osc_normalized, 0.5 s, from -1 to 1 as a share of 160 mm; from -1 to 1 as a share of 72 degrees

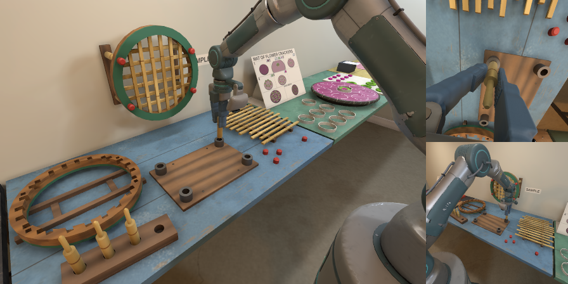R 681 22 117, -1 0 -100, -100 -2 1, 20. Base. Camera 60 455 516, 71 -45 -54, -53 -85 0

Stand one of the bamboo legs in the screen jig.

[-0.001, 0.006, -0.115, 0.000, 0.000, 0.000, 0.78, 0.000, 0.000, 0.000]
